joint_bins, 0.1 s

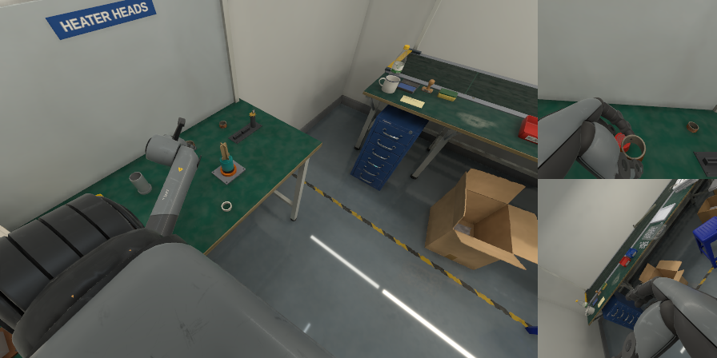R joints -21 44 36 129 -107 53 -93, 487 -316 438, 63 76 -20, 68 -65 -34, 96, tips 17 -13 122, 29 106 123, 6 107 125, -18 107 121. L joints -15 16 27 108 -4 -59 94, 424 617 162, 67 1 -74, 12 -99 10, 18, tips 17 -22 124, 25 -68 125, 6 -45 63, -14 -43 56. Torso joints 768. Base. Head 35 52. Camera 112 43 716, 51 35 -79, 57 -82 0

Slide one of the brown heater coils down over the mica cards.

128 128 128 128 128 128 128 255 128 128 128 128 128 128 128 128 128 128 128 128 121 133 123 136 142 130 118 7 128 128 128 128 128 128 128 128 128 128 128 128 128 128 128 128 128 128
